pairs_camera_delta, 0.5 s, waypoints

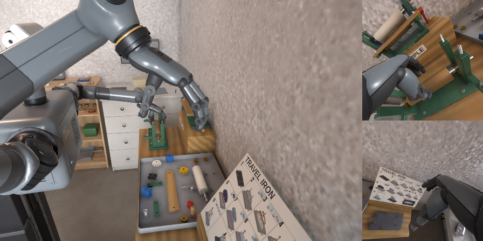R -19 -11 446, -1 90 44, 98 10 -18, 96, tips 17 -13 122, 29 106 123, 6 107 125, -18 107 121. L -155 13 1444, -1 89 45, -99 6 -13, 51, tips 17 -13 124, 27 -80 125, 6 -80 124, -16 -80 121. Base. Camera 775, 1 -90 -44

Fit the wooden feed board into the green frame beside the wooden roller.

R: position x=+0 y=+0 z=+0 thumb thumb_x=+0 thumb_y=+0 thumb_z=+0 | L: position x=+0 y=+0 z=+0 rotation rx=-0.4 ry=+0.0 rz=-0.1 grip=+16 thumb thumb_x=-1 thumb_y=+25 thumb_z=-1 index index_x=+2 index_y=-25 index_z=-1 middle middle_x=+0 middle_y=+37 middle_z=-44 ring ring_x=+2 ring_y=+40 ring_z=-42
